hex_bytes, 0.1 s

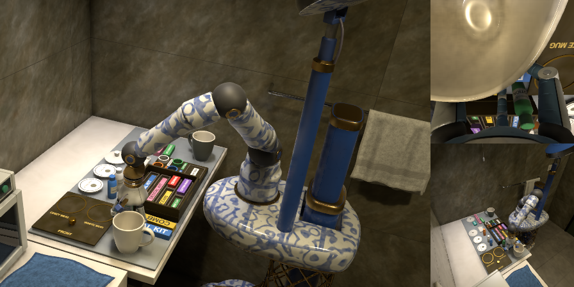R -157 941 1138, 0 100 0, -68 0 73, 48, tips 0 -33 146, 28 16 146, -28 16 146. Base. Camera 1798, 6 48 87, 99 -11 0

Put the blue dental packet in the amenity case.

7FA801805800800800AF1800800800800800800800800800800800800
